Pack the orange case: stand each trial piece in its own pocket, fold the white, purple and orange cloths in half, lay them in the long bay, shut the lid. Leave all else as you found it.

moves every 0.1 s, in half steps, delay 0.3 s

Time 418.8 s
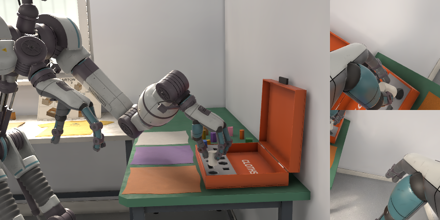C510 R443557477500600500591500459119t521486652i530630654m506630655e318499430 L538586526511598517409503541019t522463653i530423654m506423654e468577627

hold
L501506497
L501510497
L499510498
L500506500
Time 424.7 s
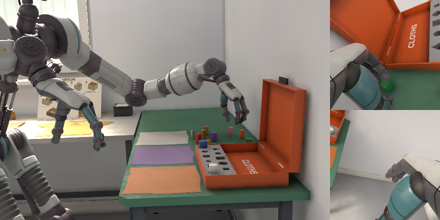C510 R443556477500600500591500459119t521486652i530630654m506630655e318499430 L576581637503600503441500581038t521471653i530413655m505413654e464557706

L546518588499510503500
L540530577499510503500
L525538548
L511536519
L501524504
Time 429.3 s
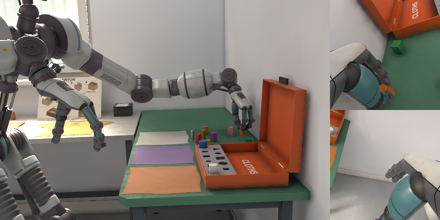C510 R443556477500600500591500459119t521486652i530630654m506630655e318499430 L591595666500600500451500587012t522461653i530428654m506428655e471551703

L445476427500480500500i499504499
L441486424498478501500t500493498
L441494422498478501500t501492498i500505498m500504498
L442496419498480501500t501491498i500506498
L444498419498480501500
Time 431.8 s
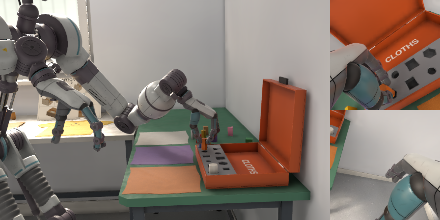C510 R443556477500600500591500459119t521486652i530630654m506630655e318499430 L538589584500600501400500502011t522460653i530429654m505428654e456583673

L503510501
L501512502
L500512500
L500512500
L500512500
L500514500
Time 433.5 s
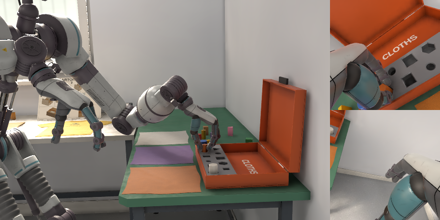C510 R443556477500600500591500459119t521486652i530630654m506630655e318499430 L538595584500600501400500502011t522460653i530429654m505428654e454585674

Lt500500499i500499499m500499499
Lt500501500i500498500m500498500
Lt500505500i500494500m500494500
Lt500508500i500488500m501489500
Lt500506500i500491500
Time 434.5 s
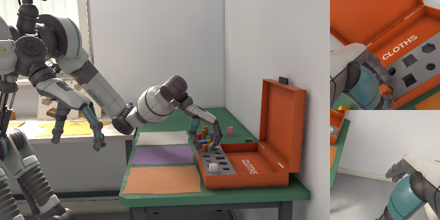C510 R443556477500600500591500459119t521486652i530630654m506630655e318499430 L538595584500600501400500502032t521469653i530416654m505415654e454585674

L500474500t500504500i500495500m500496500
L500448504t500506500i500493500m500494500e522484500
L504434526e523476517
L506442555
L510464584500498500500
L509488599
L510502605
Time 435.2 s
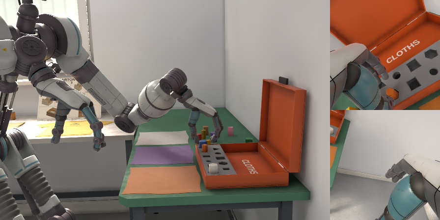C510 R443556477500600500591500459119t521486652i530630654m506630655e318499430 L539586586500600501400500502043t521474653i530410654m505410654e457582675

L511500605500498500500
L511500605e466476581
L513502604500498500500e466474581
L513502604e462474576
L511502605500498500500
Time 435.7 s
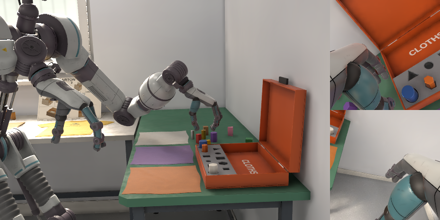C510 R443556477500600500591500459119t521486652i530630654m506630655e318499430 L542582612500600501400500501044t521474653i530410654m505410654e451578694

L511498605
L510502605500498500500
L511502605
L511502605500498500500
L511500605500498500500
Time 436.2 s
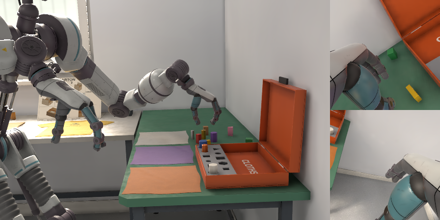C510 R443556477500600500591500459119t521486652i530630654m506630655e318499430 L545582639500600501400500500044t521474653i530410654m505410654e441571713

L511502603
L511500603500498500500
L511504603
L512512600500498500500
L510524590
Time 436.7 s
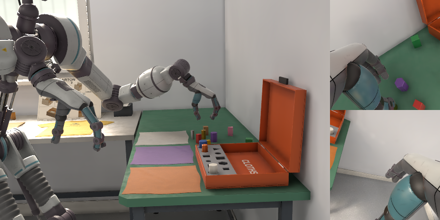C510 R443556477500600500591500459119t521486652i530630654m506630655e318499430 L548582667500600500400500499044t521474653i530410654m505410654e430564727

L507534557502498499500
L503538525
L502524506
hold
hold
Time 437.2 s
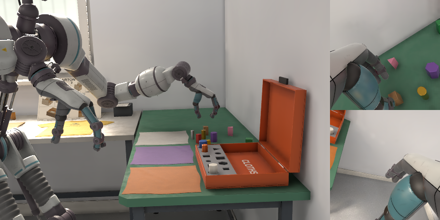C510 R443556477500600500591500459119t521486652i530630654m506630655e318499430 L551587690500600500400500497044t521474653i530410654m505410654e422562732

L497500499
L497502499
L500514500
L502530499
L500544500
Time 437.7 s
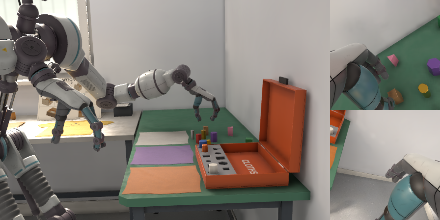C510 R443556477500600500591500459119t521486652i530630654m506630655e318499430 L551590691500600500400500497044t521474653i530410654m505410654e421563732

L500550500
L500542500
L500528500
L500514500
hold
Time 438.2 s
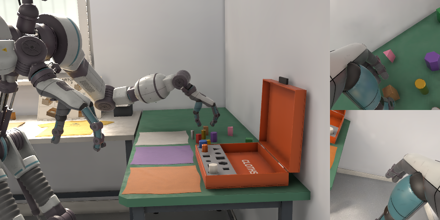C510 R443556477500600500591500459119t521486652i530630654m506630655e318499430 L551598691500600500400500497045t521474653i530410654m505410654e419566730

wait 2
Lt500497500i500502500m500503500
Lt500495500i500504500m500504500
Lm500504500
Lt500497500i500503500m500504500
Lt500497500i500503500m500504500
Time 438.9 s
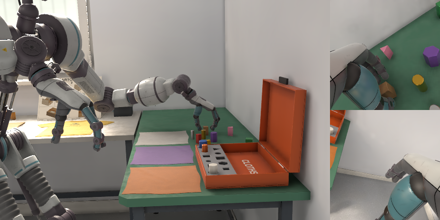C510 R443556477500600500591500459119t521486652i530630654m506630655e318499430 L551602691500600500400500497044t521474653i530410654m505410654e419567729

Li500503500m500504500
Lt500497500i500503500m500504500
Lt500497500i500503500m500504500
Lt500497500i500503500m500504500
Lt500497500i500503500m500504500
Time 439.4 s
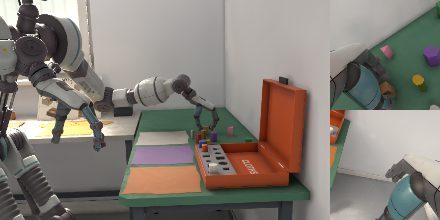C510 R443556477500600500591500459119t521486652i530630654m506630655e318499430 L551602691500600500400500497032t522468653i530416654m505417654e419567729

Lt500497500i500503500m500504500
Lt500497500i500503500m500505500
Lt499501500i500503500m500499500
Li500504500
Lt500497499i499500500m501502499
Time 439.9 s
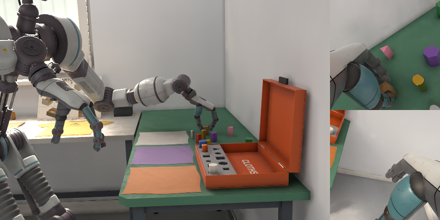C510 R443556477500600500591500459119t521486652i530630654m506630655e318499430 L551602691500600500400500497022t522464653i530421654m505423654e419567729

Lt501492498i500501499m501504499
Lt501488498i500503499m500505499
Lt501489498i500505499
hold
Lt500491498i500506498m500505498
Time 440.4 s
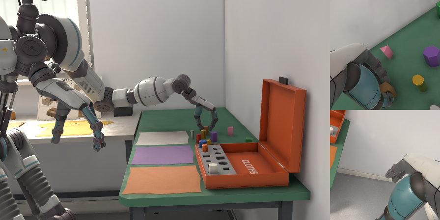C510 R443556477500600500591500459119t521486652i530630654m506630655e318499430 L551602691500600500400500497021t522464653i530422654m506424654e419567729

L500500500
hold
hold
L500476500
L499448498
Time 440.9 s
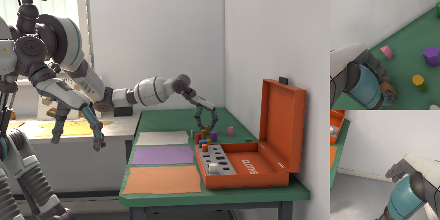C510 R443556477500600500591500459119t521486652i530630654m506630655e318499430 L551602691500600500400500497019t522463653i530422654m505424654e419567729

L500422496
L500416487
L495428459
L493454430
L492478411501502502500
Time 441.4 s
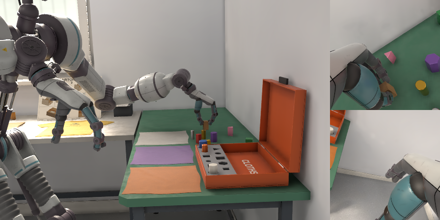C510 R443556477500600500591500459119t521486652i530630654m506630655e318499430 L551593691501600500400501497019t522463653i530422654m505424654e421564731

L491490403500504500500
L491496401
L491498403498502501500
L491498403498504501500
L491500401500504500500
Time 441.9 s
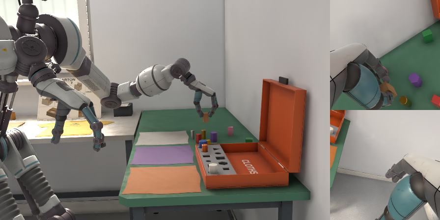C510 R443556477500600500591500459119t521486652i530630654m506630655e318499430 L549581673501600501400501498019t522463653i530422654m505424654e429563729

L491500401500504500500
R500500500 L491498403
L489498404
L489498404500504500500
L491498401
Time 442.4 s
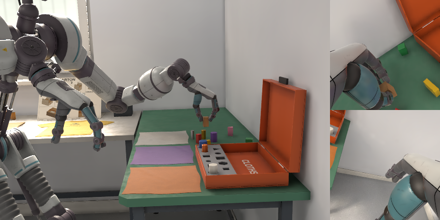C510 R443556477500600500591500459119t521486652i530630654m506630655e318499430 L547581647501600501400501501019t522463653i530422654m505424654e439567718

L491498401
L491498403500502500500
L491498403499504498500
L491498403
L489498402500504500500
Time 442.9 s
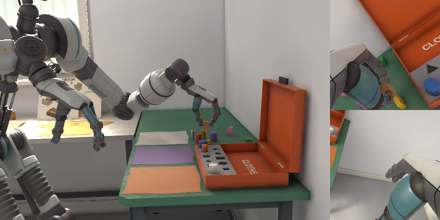C510 R443556477500600500591500459119t521486652i530630654m506630655e318499430 L543580618501600501400501503019t522463653i530422654m505424654e452575698

L489498404
L491498403
L491498401500502500500e530506425
L489502404500504500500
L492518415
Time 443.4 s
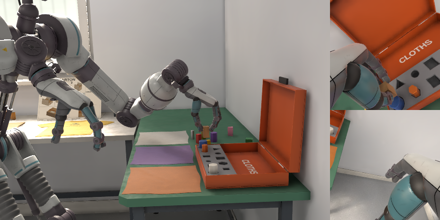C510 R443556477500600500591500459119t521486652i530630654m506630655e318499430 L541580592501600501400501506019t522463653i530422654m505424654e460579677

L494538432499502498500
L496544461
L498538488
L499522503
hold
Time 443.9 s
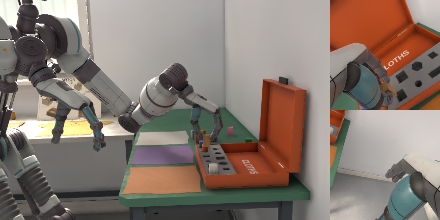C510 R443556477500600500591500459119t521486652i530630654m506630655e318499430 L538585570502600502400501508019t522463653i530422654m505424654e462582663

L501500502
hold
L502502499
L504504499501500504500
L504506499504498505500
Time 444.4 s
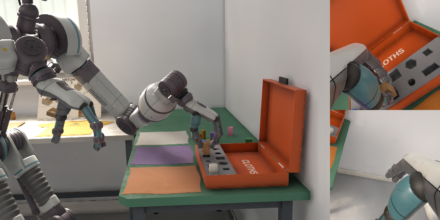C510 R443556477500600500591500459119t521486652i530630654m506630655e318499430 L538589570502600501400502508019t522463653i530422654m505424654e460583664

L502506499
L499506498
L499508498
L500510500
L500512500
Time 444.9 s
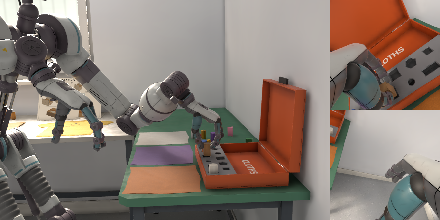C510 R443556477500600500591500459119t521486652i530630654m506630655e318499430 L539590570500600503400500507019t522463653i530422654m505424654e461583662

L500512500
L500512500
L500514500
L500510500
L500508500
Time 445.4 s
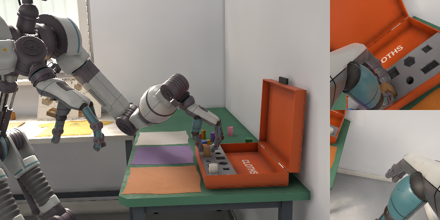C510 R443556477500600500591500459119t521486652i530630654m506630655e318499430 L539593570500600503400500507019t522463653i530422654m505424654e460583663

hold
hold
hold
Lt500493498i500503499m501504499
Lt500498500i500501500m500501500
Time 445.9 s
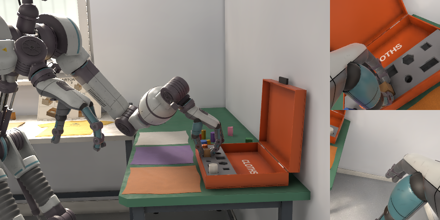C510 R443556477500600500591500459119t521486652i530630654m506630655e318499430 L539595570500600503400500507019t522463653i530422654m505424654e459584663

Lt500501500i500499500m500499500
hold
Li500499500m500499500
Lt500501500i500499500m500499500
Lt500503500i500497500m500497500
Lt500507500i500493500m500492500
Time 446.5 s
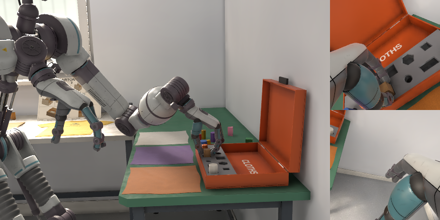C510 R443556477500600500591500459119t521486652i530630654m506630655e318499430 L539595570500600503400500507022t522465653i530421654m505423655e459584663

Lt500506500m500492500
Lt500503500m500494500
hold
hold
hold
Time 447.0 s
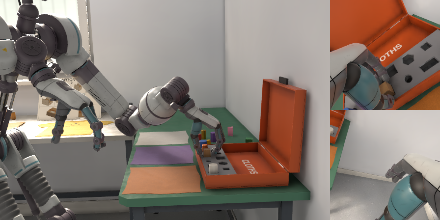C510 R443556477500600500591500459119t521486652i530630654m506630655e318499430 L539595570500600503400500507035t522470653i530415654m505416655e459584663

hold
L500476500t500499500m500501500
L500450504e523482498
L502434523500498500500
L504438550500494500500
L505462577500488500500
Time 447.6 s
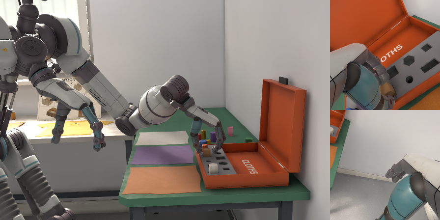C510 R443556477500600500591500459119t521486652i530630654m506630655e318499430 L539592570500600503400500507037t522471653i530414654m505413655e459584663

L505486594501486502500
L506502602501486502500
L508500602500486500500e475494571
L507502600500484500500e474492572
L506500600500484500500e472490568
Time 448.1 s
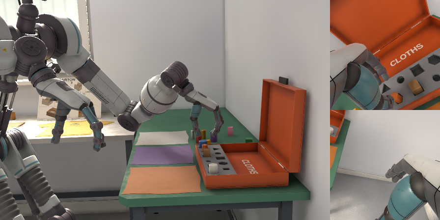C510 R443556477500600500591500459119t521486652i530630654m506630655e318499430 L540581587500600503400500498036t522470653i530414654m505414655e461580671

L506502600500486500500e470490567
L506502600500486500500e469488565
L508502602500484500500
L508500602500484500500
L506502600500486500500
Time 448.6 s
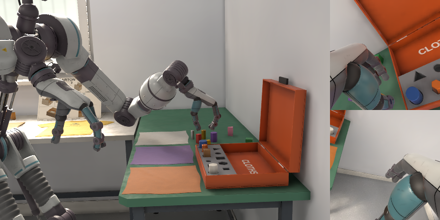C510 R443556477500600500591500459119t521486652i530630654m506630655e318499430 L542582614500600501401500485036t522470653i530414654m505414655e453578690

L506500600500486500500
L506500600502486499500
L507502600502486499500e466480551
L507502600500484500500e465480549
L506504600500484500500
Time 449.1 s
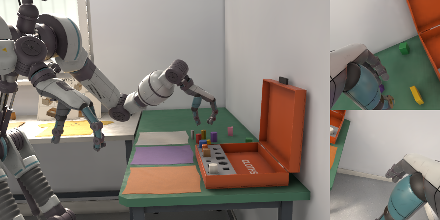C510 R443556477500600500591500459119t521486652i530630654m506630655e318499430 L544582641499600500404500472036t522470653i530414654m505414655e444575706

L506514596500486500500
L506524585499488498500
L503532554502492499500
L500536522502496499500
L501524504
